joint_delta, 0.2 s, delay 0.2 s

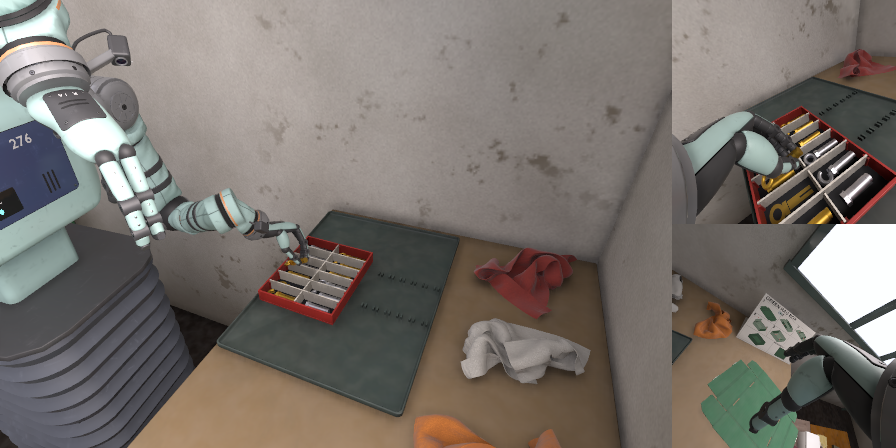R joints 138 55 -101 111 -115 102 -107, 437 -99 1251, 0 0 -100, 89 -45 0, 81, tips 13 -10 103, 18 89 104, 3 90 105. L joints 1 15 -16 125 13 -118 138, 406 282 895, 47 -10 -88, -22 -98 0, 6, tips 12 -29 105, 20 -47 105, 5 -48 105. Torso joints 311. Camera 734 -326 1439, -30 77 -56, 94 34 -4

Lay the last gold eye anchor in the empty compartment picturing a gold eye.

R499499500500500499501500 L466444455484387489605494t503480493i498510496m499508495
